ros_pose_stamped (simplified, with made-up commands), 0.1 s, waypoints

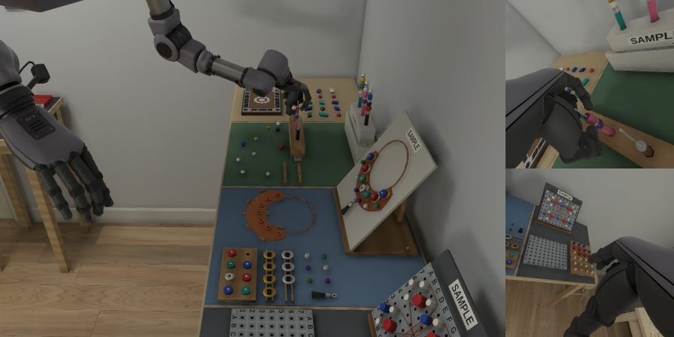R 430 -399 373, 0 0 -100, 100 0 0, 96, tips 15 -12 123, 26 105 124, 5 106 125, -16 106 122, -40 102 103. L 398 489 108, 2 3 -100, -17 -98 -4, 12, tips 15 -27 108, 23 -66 110, 5 -44 74, -11 -40 65, -27 -38 59. Base. Camera 942 -742 777, -42 72 -55, 87 49 -1
right_pose: {position: {x: 0.4303, y: -0.3993, z: 0.3733}, orientation: {x: -0.707, y: -0.707, z: 0.000, w: 0.000}}
right_gripper: {position: 0.0960}
right_thumb: {thumb_x: 0.0150, thumb_y: -0.0120, thumb_z: 0.1231}
right_index: {index_x: 0.0259, index_y: 0.1054, index_z: 0.1244}
right_middle: {middle_x: 0.0050, middle_y: 0.1063, middle_z: 0.1253}
right_ring: {ring_x: -0.0161, ring_y: 0.1062, ring_z: 0.1217}
right_little: {little_x: -0.0397, little_y: 0.1020, little_z: 0.1032}
left_pose: {position: {x: 0.3977, y: 0.4891, z: 0.1076}, orientation: {x: -0.996, y: 0.085, z: -0.006, w: 0.018}}
left_gripper: {position: 0.0122}
left_thumb: {thumb_x: 0.0155, thumb_y: -0.0273, thumb_z: 0.1084}
left_index: {index_x: 0.0226, index_y: -0.0656, index_z: 0.1100}
left_middle: {middle_x: 0.0050, middle_y: -0.0435, middle_z: 0.0737}
left_ring: {ring_x: -0.0113, ring_y: -0.0398, ring_z: 0.0653}
left_little: {little_x: -0.0270, little_y: -0.0376, little_z: 0.0591}
base: {forward: 0.0000, left: 0.0000, turn_left: 0.000}

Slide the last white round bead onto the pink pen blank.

right_pose: {position: {x: 0.4306, y: -0.3994, z: 0.3727}, orientation: {x: -0.707, y: -0.707, z: 0.000, w: 0.000}}
left_pose: {position: {x: 0.3915, y: 0.4890, z: 0.1350}, orientation: {x: -0.997, y: 0.081, z: -0.005, w: 0.015}}
left_gripper: {position: 0.0128}
left_thumb: {thumb_x: 0.0154, thumb_y: -0.0274, thumb_z: 0.1084}
left_index: {index_x: 0.0229, index_y: -0.0657, index_z: 0.1099}
left_middle: {middle_x: 0.0050, middle_y: -0.0436, middle_z: 0.0740}
left_ring: {ring_x: -0.0113, ring_y: -0.0399, ring_z: 0.0660}
left_little: {little_x: -0.0271, little_y: -0.0377, little_z: 0.0591}
base: {forward: -0.0001, left: 0.0002, turn_left: 0.000}
